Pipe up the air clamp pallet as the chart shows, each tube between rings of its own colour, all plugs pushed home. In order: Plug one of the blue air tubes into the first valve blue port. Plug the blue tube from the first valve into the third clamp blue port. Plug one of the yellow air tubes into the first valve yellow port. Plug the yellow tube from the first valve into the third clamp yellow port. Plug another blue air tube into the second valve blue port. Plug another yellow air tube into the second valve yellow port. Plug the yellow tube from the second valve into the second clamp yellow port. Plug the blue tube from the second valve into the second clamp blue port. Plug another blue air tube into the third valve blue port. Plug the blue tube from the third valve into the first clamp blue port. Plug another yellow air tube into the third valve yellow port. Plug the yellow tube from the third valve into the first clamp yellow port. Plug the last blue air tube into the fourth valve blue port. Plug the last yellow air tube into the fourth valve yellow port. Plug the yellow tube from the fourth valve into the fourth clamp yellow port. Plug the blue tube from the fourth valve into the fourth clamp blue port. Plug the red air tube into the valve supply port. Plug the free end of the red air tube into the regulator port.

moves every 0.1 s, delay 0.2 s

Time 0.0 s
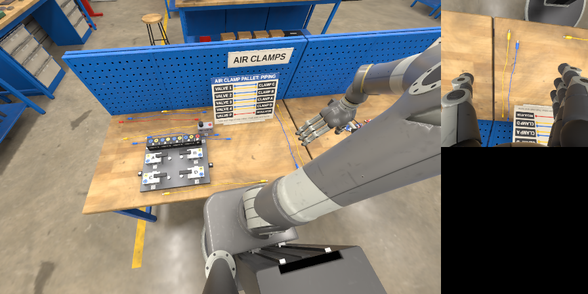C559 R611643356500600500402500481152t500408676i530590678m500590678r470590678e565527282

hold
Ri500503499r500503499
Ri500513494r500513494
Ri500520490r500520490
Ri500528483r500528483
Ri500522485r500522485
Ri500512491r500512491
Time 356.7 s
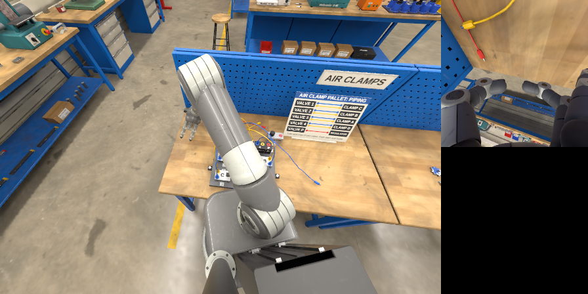C559 R444698423464586538471528409027t500474658i530622659m500524660r470622660e485561337

R492494505499525506500
R494495508498528506500
R499497512496529505500
R505500515494529504500
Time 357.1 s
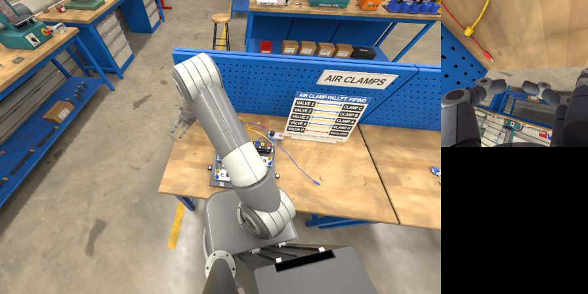C559 R440695425473583549438524425027t500474658i530622659m500524660r470622660e480561333

R510502518493529504500
R512506519492528505500
R515508521491527505500
R519512523489527505500
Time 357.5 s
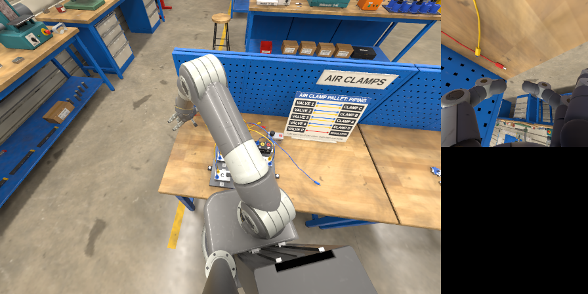C559 R443696431490586550410513459027t500474658i530622659m500524660r470622660e488565342

R522515525489527505500
R524518524490526506500
R525519523490526506500
R525518522491525506500
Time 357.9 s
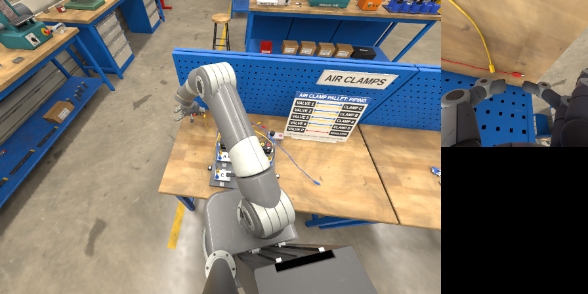C559 R452702442501593537400502498027t500474658i530622659m500524660r470622660e495578353

R523517519493521506500
R518514513495516505500
R512509508497511503500
R507505505498507502500
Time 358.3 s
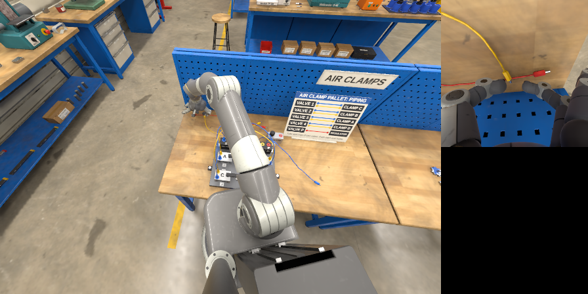C559 R462710450504597523406495534027t500474658i530622659m500524660r470622660e500592360

R503502502
hold
hold
hold
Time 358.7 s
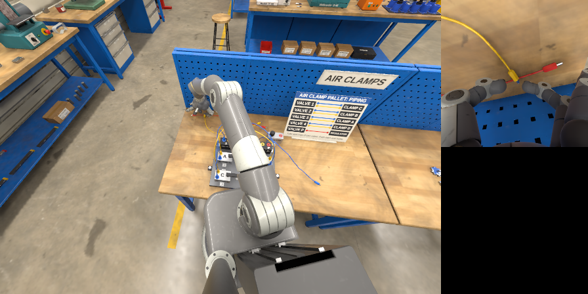C559 R465712452503598520409494542027t500474658i530622659m500524660r470622660e501595361

hold
R500501500500496500500
R500503500501493500500
R501505499501490500500
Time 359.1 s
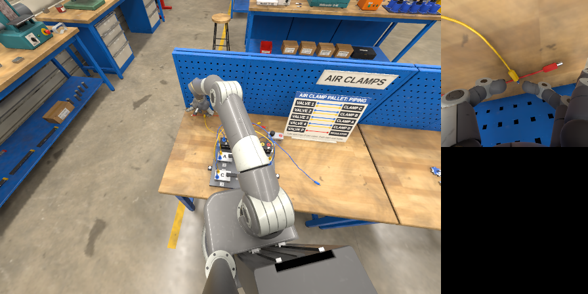C559 R465712452502598520408494540027t500474658i530622659m500524660r470622660e502595361

R501505498500487499500
R501504498500486499500
R501504497500486500500
R502504496500486500500
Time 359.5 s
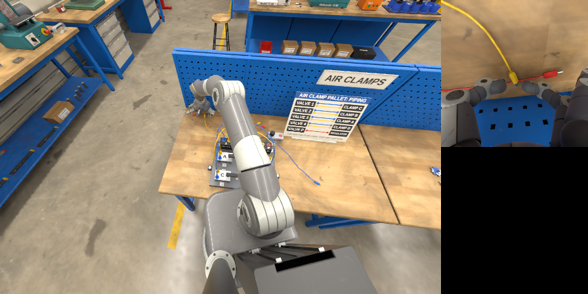C559 R465714451500598521403495522027t500474658i530622659m500524660r470622660e504595362

R502504496500486500500
R501505497500486500500
R501506497500487500500
R501508497500490500500
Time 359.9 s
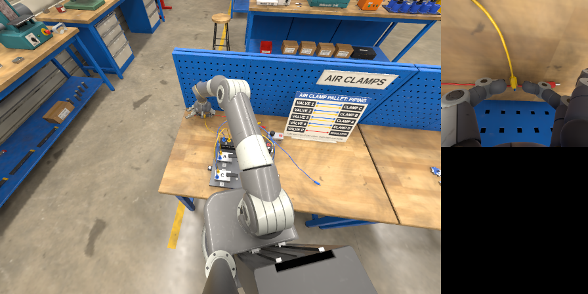C559 R466716450495598521400495500027t500474658i530622659m500524660r470622660e509594363

R501510497500493500500
R501511498
R500509499
R500505499
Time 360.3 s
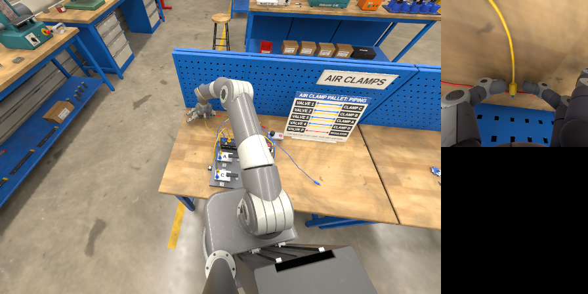C559 R466720449493598520401495489027t500474658i530622659m500524660r470622660e511597364

R500502499
hold
Rt500504501i500503497m500496500r500503497
Rm500495500
Rm500495500
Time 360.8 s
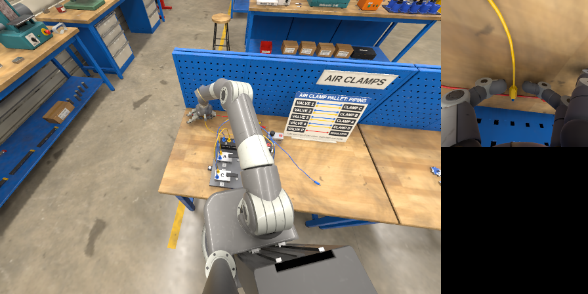C559 R466721449493598520401495489025t500475657i530622660m500523660r470622660e511597364

Rt500503500m500495500
Rt500503500m500495500
Rt500503500m500495500
Rt500503500m500495500
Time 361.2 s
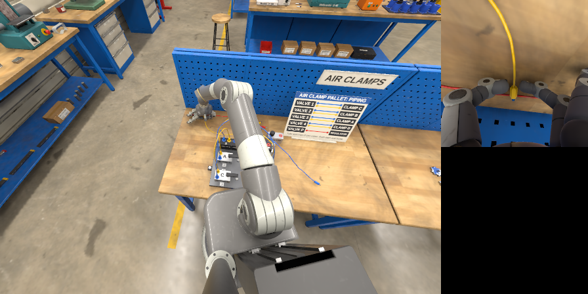C559 R466721449493598520401495489015t500479657i530621660m500517660r470621660e511597364

Rt500504500m500495500
Rm500495500
Rt500504501m500495500
Rt500504501m500496500
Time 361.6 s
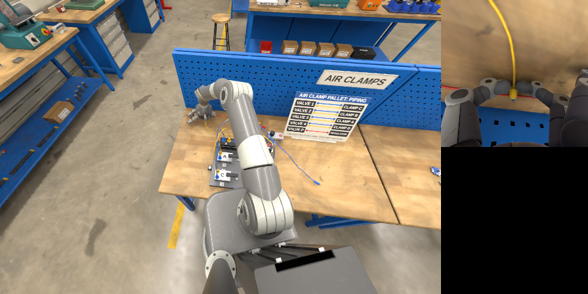C559 R466721449493598520401495489005t500482657i530621660m500511660r470621660e511597364

Rt500504501m500495500
Rt500501500m500498500
R499502500t500509495i500502499m500485490r500502498
Rt500518488i500498501m500472478r500499501
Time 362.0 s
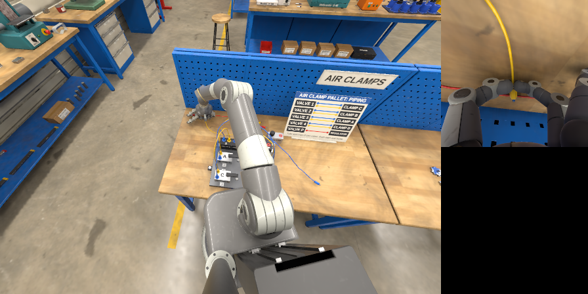C559 R466721449493598520401495489000t500485658i530621660m500508661r470621660e511597364

Rt500524482i500494505m500464467r500495504
Rt500524483i500492506r500493505
Ri500492506r500492506
Rt500524483i500492506m500464468r500492506
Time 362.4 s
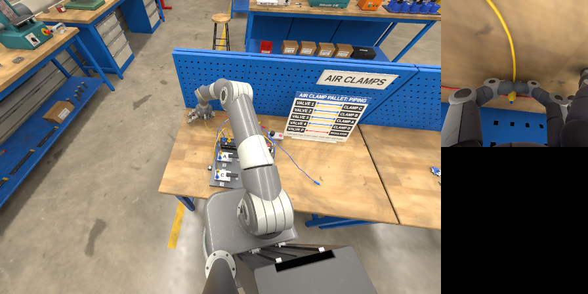C559 R466721449493598520401495489000t500487657i530619662m500506659r470616665e511597364

R501502500i500492506r500492505
Rr500495503
hold
Rt500524482i500492506m500463467r500496502
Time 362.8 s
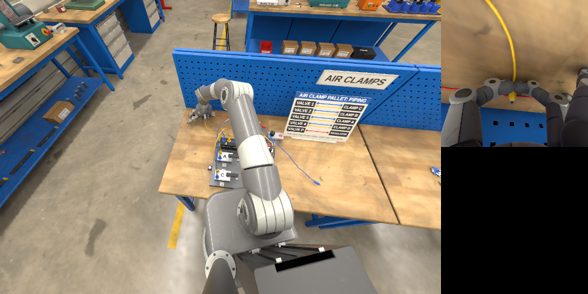C559 R465721449492598520401494489000t500487657i530617664m500506660r470606671e511597365

R501496500r500495503
R501489500r500495503
R501481500t500523483i500492505m500464469r500496502
R500475500t500521485i500494504m500467473
R500477500t500518488i500492505m500471478r500495502
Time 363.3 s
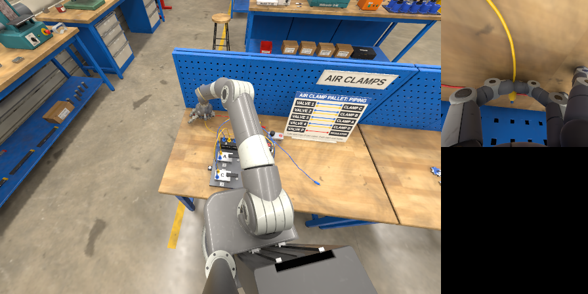C559 R466718448492598520401494489000t500487657i530610669m500506660r470601674e511594363

R500483500t500515490i500492505m500475482r500494503
R500492500t500512493i500495503m500480487
Rt500510494i500500499m500483489r500497501
R500500500t500508496i500504497m500487492r500502498
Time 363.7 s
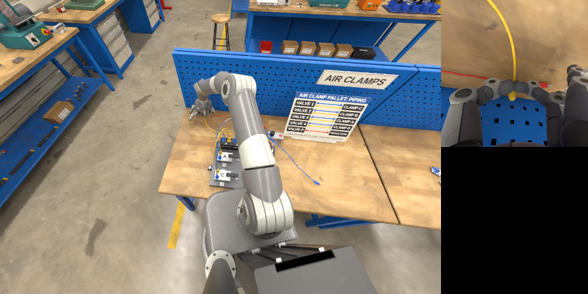C559 R466710449493598520401495489000t500487658i530601674m500506661r470596676e512588362

Rt500506497i500505496m500490494r500507496
Rt500504498m500493496r500512494
Ri500506496r500514493
Ri500508495r500512493
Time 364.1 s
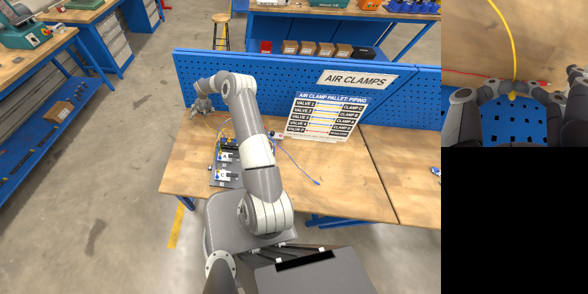C559 R466709449493598520401495489000t500486659i530604672m500506661r470598675e512589362

Ri500508495r500508494
R500498500i500506496r500506496
R500490500r500504497
R500479500
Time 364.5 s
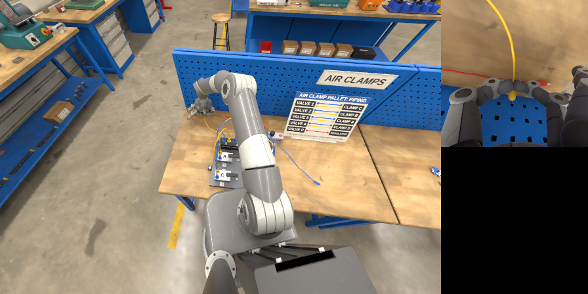C559 R466709448493598520401495489000t500486659i530612667m500506662r470611667e512589362

R500467500i500502499r500501499
R500458500
R500448500
R500443500
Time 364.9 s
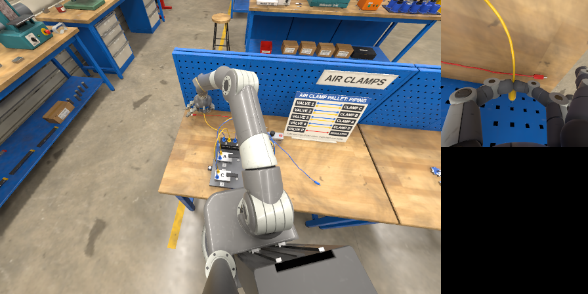C559 R466698448493598520401495489000t500486659i530615665m500506662r470615665e513580359

R499447499r500501499
R497456499499501500500i500501499
R493464499500505501500r500502499
R490469499501511503500r500502499
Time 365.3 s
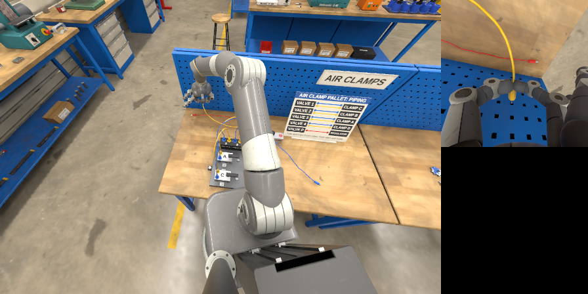C559 R465675448493598521401495489000t500486659i530616664m500506662r470615664e514569354

R487469497503517506500i500501499
R483469496503522508500r500499500
R479469495503526510500
R476472495503528511500
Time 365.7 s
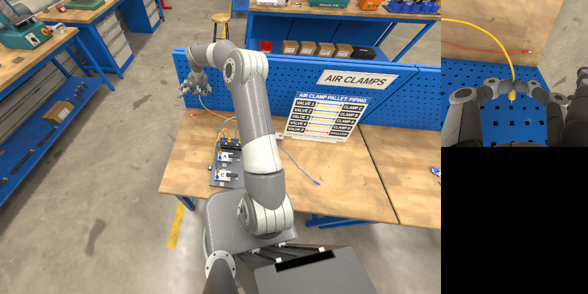C559 R460661447491596525401488509000t500486659i530617663m500506662r470618663e512561348

R475475494502529512500r500501500
R476477495501528513500e493488487
R477480495500527514500r500501500e494490489
R476482495499527515500
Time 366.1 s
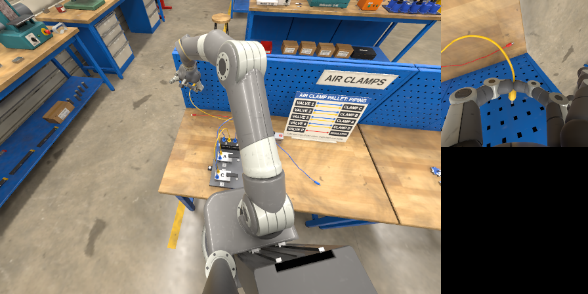C559 R450648445487593533418471549000t500486659i530617663m500506662r470618663e508554341

R475482495499527516500i500501499r500502498
R475483495498527517500r500503498
R476484495498526517500
R476485495497526517500r500500499
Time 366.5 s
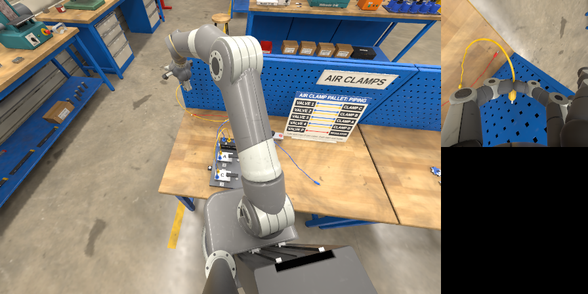C559 R439640443480590539453457577000t500486659i530617663m500506662r470618662e503550336

R475486495496525518500r500500499
R474485495496525518500
R474486494495524518500
R472486494494523519500r500505496
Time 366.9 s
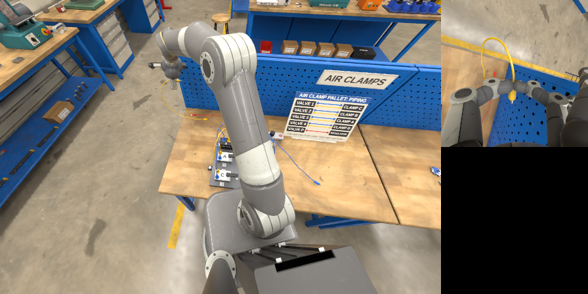C559 R428634441473586543500455589000t500486659i530618662m500506662r470616664e499547331

R470487494493523520500
R470487495493523520500
R468487494492521520500
R467488493492519519500
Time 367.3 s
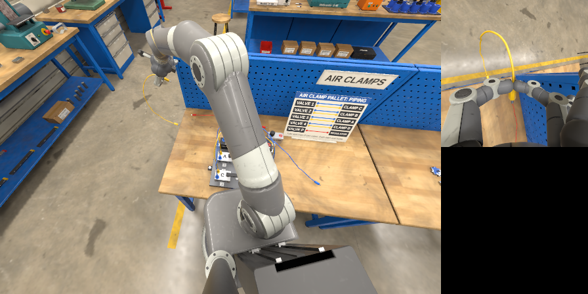C559 R414627438465581546544471585000t500486659i530618662m500506662r470618663e493547328

R471490494493515516500t500505497m500492495
R474492495495510512500t500506497i500499501m500491495r500501499
R475492496498505506500t500506496m500491494
R474493495i500498502m500490494
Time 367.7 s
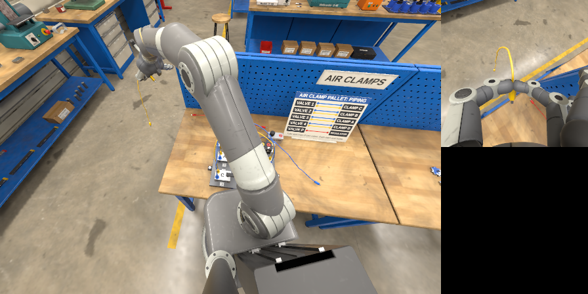C559 R401622436457577547569495572000t500486659i530618662m500506662r470619662e489548326

R475494495t500507496i500498502m500489493r500501499
R480496496500500500500i500496503m500488493r500500499
R490497498t500508495i500496503m500488492r500499500
Ri500496503m500487492r500499500
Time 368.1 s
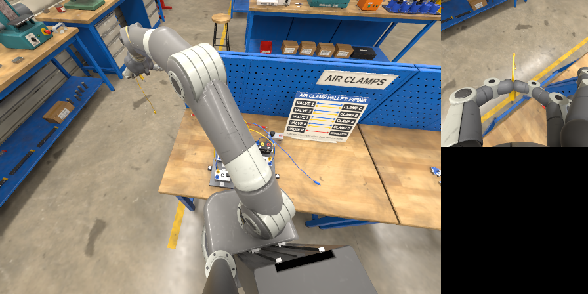C559 R390620434456576548571498570000t500486659i530616664m500506661r470617664e482552326

R501499500t500509495i500495503m500486491r500501499
Rm500485491
R500500500t500510494i500496503m500485490r500503498
Ri500495503m500484489
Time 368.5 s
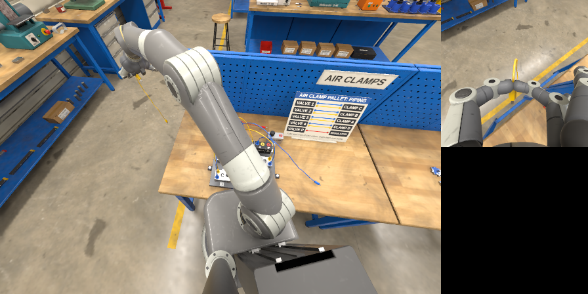C559 R388619434455576548572498570000t500486659i530611668m500506661r470611668e482552326

R502500500i500494503m500483489r500502498
R509497499t500511493i500497502m500482488
R518494498i500496502r500499501
R530490496t500512493i500496502m500481487r500494504
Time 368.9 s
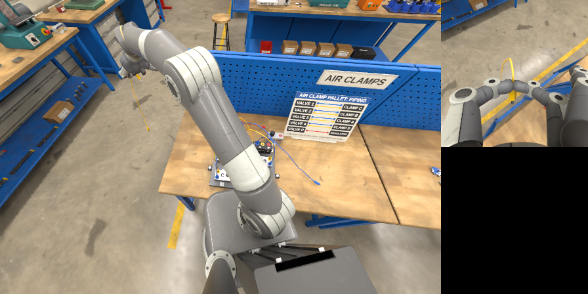C559 R389619433455576548572498570000t500486659i530604672m500506661r470612667e483551325

R540488495
R549486494500499500500t500513492i500497502m500480486r500496502
R557484493499498500500i500497501r500497501
R561484493499495500500i500498501m500479485r500498501
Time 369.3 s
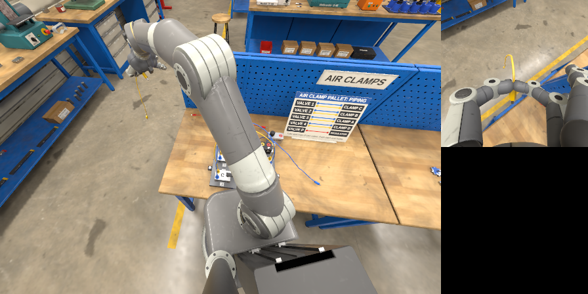C559 R403615432455575548571498570000t500487659i530601673m500506661r470607671e495541321

R562486493499492500500t500514491i500501499m500478484r500496502
R561489494499491500500i500504498m500477484
R560492494499490500500i500505498m500477483r500499500
R561495494499489500500t500515490i500505498m500476482r500502499
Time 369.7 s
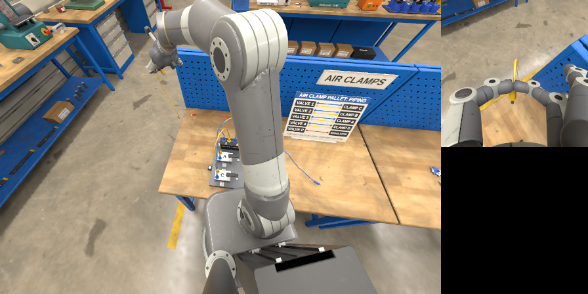C559 R430608429451575544565498576000t500487659i530599674m500506661r470603672e514532315

R563498495499489499500i500504498m500475482r500503498
R564502495498488499500t500516489m500475481
R563505495498487498500m500474480
R562509496498487497500t500517489
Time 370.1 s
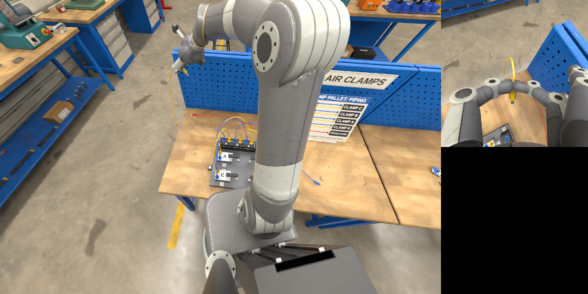C559 R457607426446576536553498585000t500487659i530605672m500506661r470604671e528528311

R562513496497487496500m500473479e524506510
R562516496497487496500t500517488i500499500
R561519497497487496500t500518488m500472478r500499501
R559523496497488495500m500471477
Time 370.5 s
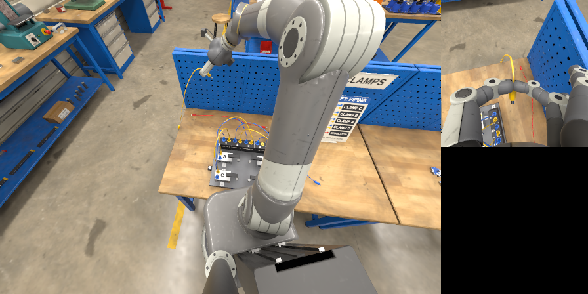C559 R484611423444579523535498593000t500487659i530606671m500506661r470605671e538530314

R558526496498488495500t500519487i500499501
R557529495498489495500m500470476r500498501
R555530496498490495500t500519486i500498501
R554532496499490495500t500520486m500469475r500498501
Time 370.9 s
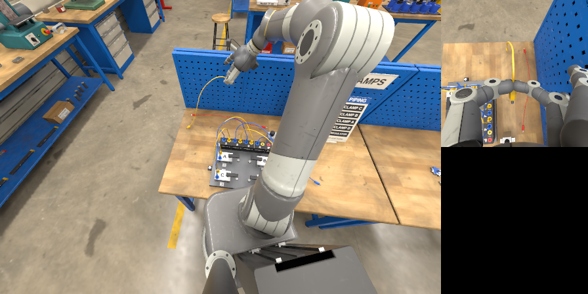C559 R510622421446583511518498598000t500487659i530604671m500506661r470604672e547535320

R553533495499491495500i500498501m500468474
R551535494499494495500t500520485r500499501
R550536494500496495500t500521485i500499501m500467473r500498501
R549538494500498495500i500498501m500467472
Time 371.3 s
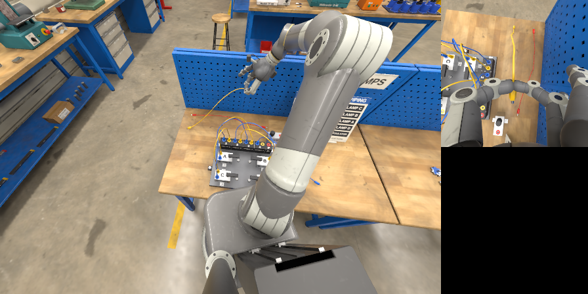C559 R534636419451587502504499600000t500487658i530602673m500506661r470602673e556542326

R548540494500500496500t500522484m500466471r500498501
R546542494i500497501r500498501
R544543493t500520486i500495502m500469475r500495502
R542545493t500517488i500494503m500473479r500494503
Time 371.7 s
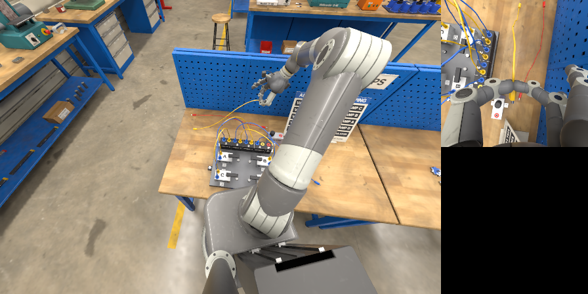C559 R556654416456590501501499600000t500488658i530600674m500506661r470600674e565549331

R540545494t500517489m500473480
R532539491500500501500t500514490i500496502m500476483r500496502
R521532488500499503500t500517488i500499500m500473479r500498501
R510523485499498509500i500499500m500472479
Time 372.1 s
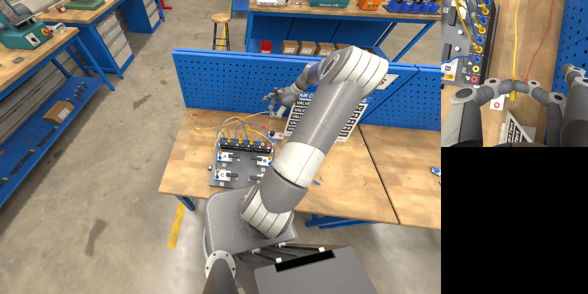C559 R574674413456590501501499600000t500487659i530594676m500506662r470595676e576560335

R501515483499497516500t500514491i500499500m500477484r500498500
R495508483498495522500m500476483r500499500
R489502483497494526500t500517488i500501500m500473479r500501499
R487501483497494528500t500520486m500469475
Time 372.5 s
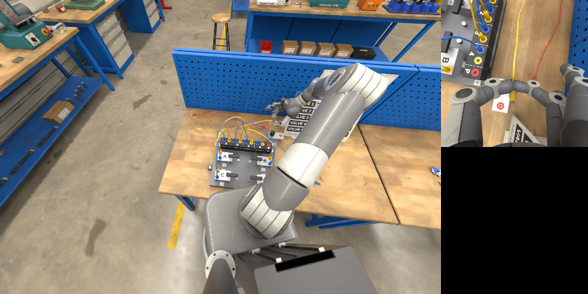C559 R577683406440580497497501600000t500487659i530592677m500506662r470592677e587572335

R486501482497494529500t500522484m500466471
R486502481497494529500t500524482i500501500m500464467r500501500
R486503481497494529500t500526480m500461463
R485504481497494527500
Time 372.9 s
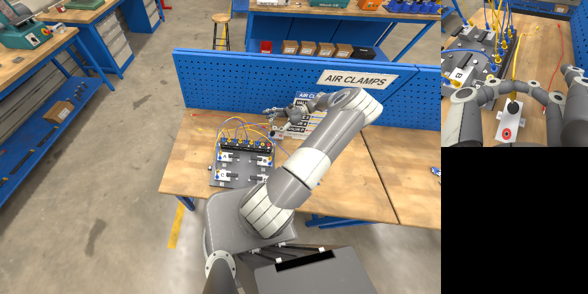C559 R571682398413549488487501599000t500488659i530594677m500506662r470594676e599593335

R485504480497495523500
R486504479498496517500
R488505479499497510500
R491506481499498505500
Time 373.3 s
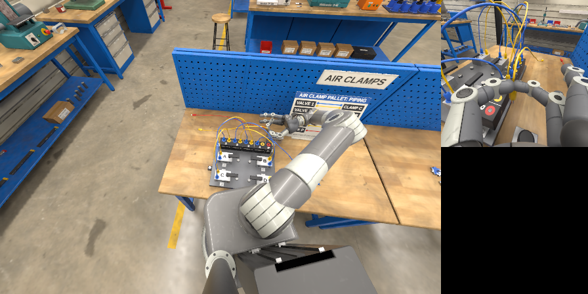C559 R565683389403514479479499598000t500488659i530595677m500506662r470594676e604611333

R495506484
R497503491t500524481i500499500m500462465
R499501497t500522483i500497501m500465470r500496501
Rt500519486i500494502m500469475r500492503
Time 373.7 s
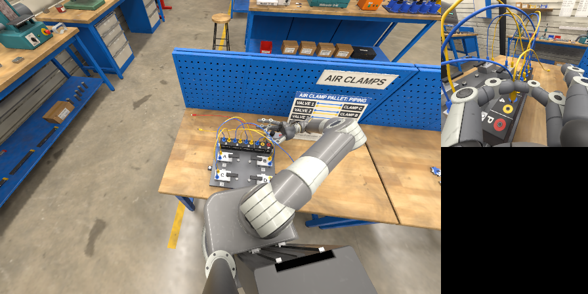C559 R562686382403507477477498597000t500488659i530595677m500506662r470594676e606611331

Rt500516489i500493503m500473480r500492503
Rt500513491i500496501m500477484r500497501
Rt500512492i500501499m500479486r500503499
Rt500510493i500507497m500482488r500508497
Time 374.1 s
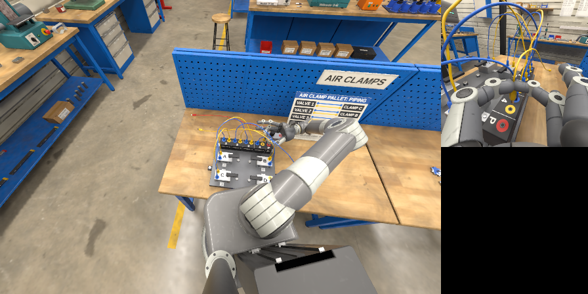C559 R562686382403507477477498597000t500488659i530588679m500507662r470587679e606611331

Rt500510494i500510496m500483489r500511496
Rt500509494i500511496m500485490r500510495
Ri500509496m500484490r500508496
R500500500500500497500t500510494m500483489r500506497
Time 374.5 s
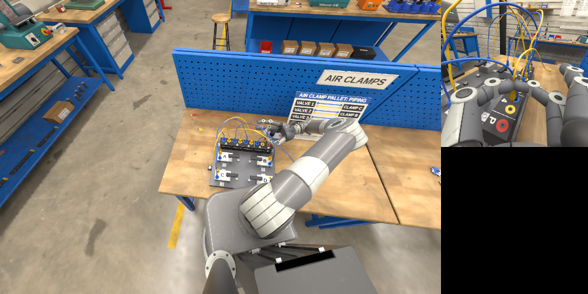C559 R562686382403507477477498597000t500487659i530595676m500506662r470596676e606611331

R500502499500501495500t500511493
R499503499500501494500m500482488r500501499
R499505499500500493500i500499500m500481487r500499500
R500506499500500493500t500512492r500498501
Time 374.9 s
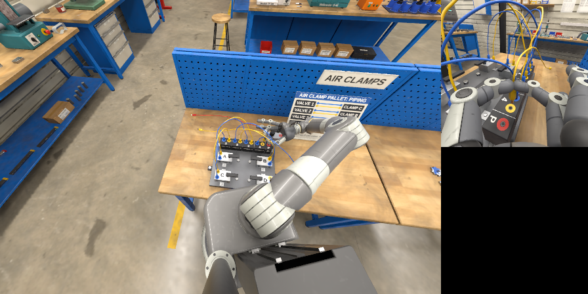C559 R562686381403512478477499597000t500487659i530602673m500506662r470603672e605608331

R500506499500500494500i500498501m500480486r500498501
R499506499t500513492i500498501m500479486r500498502
R497506499t500513491i500497502m500479485r500497502
R496506499t500514491i500497502m500478484r500497502
